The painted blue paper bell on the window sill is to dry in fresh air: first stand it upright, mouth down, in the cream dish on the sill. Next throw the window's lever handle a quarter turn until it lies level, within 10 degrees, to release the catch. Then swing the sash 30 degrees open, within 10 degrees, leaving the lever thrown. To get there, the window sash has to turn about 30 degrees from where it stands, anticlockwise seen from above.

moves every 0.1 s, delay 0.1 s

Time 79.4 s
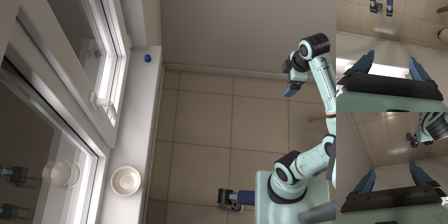C570 R604763373500600500489500401094e628733308 L515763230500600500489500401094e576741207

hold
R500498500e504498502 L500497500
R499491500e511493505 L499491500e500490499
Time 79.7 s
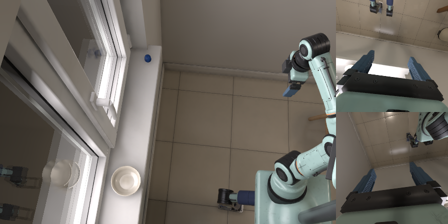C570 R604763373500600500489500401094e628733308 L515763230500600500489500401094e576741207

R499482500e516485508 L499481500e500480498
R498472500e516479510 L498471501e499472498
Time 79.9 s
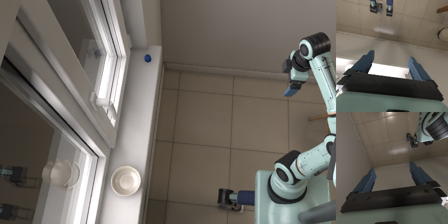C570 R604761373500600500489500401094e629733308 L515761230500600500489500401094e575741207

R498466501500500501500e514475511 L498464500500500501500e498467499
R498466500e510474509 L498465500e498466498
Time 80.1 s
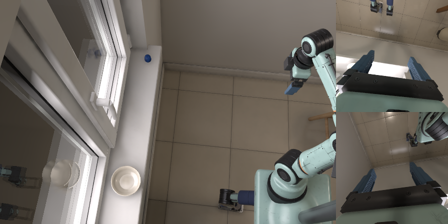C570 R604757373500600500489500401094e632729310 L515756230500600500489500401094e575737207

R499469500e508475506 L499468500e500465495
R500472500e506475504 L499472500e501465493
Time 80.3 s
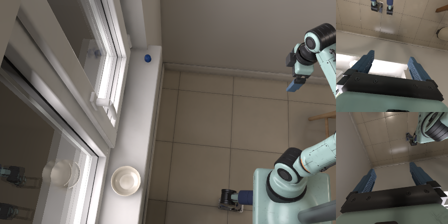C570 R603751373499600500490500401094e633725312 L514750230499600500489500401094e575731206

R500474500e505476504 L500474500e503464492
R500478500e505479503 L500479500e504464491
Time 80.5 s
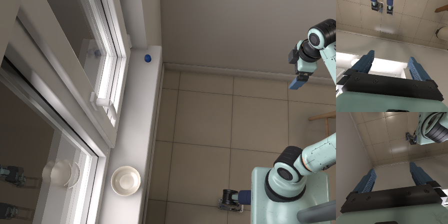C570 R604746373499600500489500401094e635721313 L514745230499600500489500401094e575725205

R501486500500500499500e506485503 L502488500500500499500e506471490
R502494500e505492502
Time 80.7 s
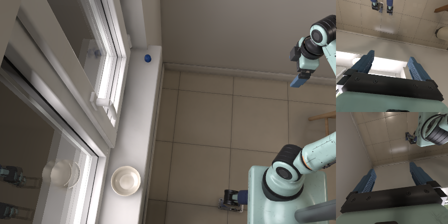C570 R603742373499600500489500401094e635717313 L514742230499600500489500401094e575720204

R502499500e504498502
hold
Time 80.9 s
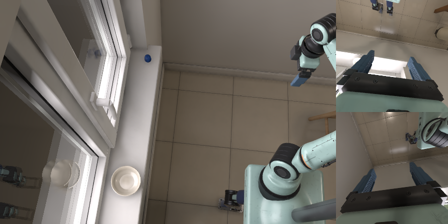C570 R603741373500600500490500401094e636715313 L514741230500600500489500401094e576715202

R503499500500500500500
R501499500
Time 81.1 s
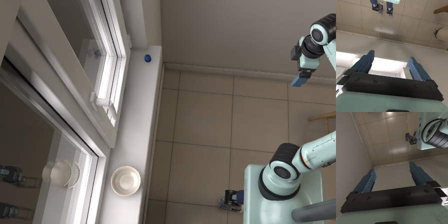C570 R604742373500600500489500401094e637716314 L515742230500600500489500401094e577715202

hold
R495501501
